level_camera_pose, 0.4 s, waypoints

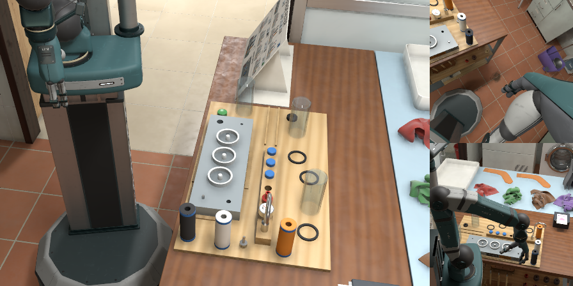R -342 706 1013, -8 82 57, 11 57 -81, 96, tips 15 -12 123, 21 106 124, 4 106 125. Base. Camera 1096, 2 66 75, 100 -3 0
R414677503492582557511557419096t500500500i500500500m500500500 B500500500

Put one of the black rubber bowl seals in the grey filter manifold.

R415677503 B500500608
